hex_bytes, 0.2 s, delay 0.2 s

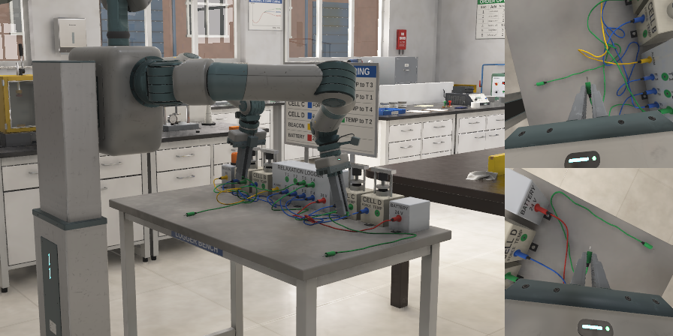R 266 460 1950, 21 97 -15, -57 0 -82, 11. L -41 416 2306, -15 97 21, 82 0 57, 11. Base. Camera 542, 0 17 99, 100 1 0

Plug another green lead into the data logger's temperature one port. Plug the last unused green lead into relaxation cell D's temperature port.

8A96BB89791D80B41BFF58EB96389F6B77ECC9CFF1800800800
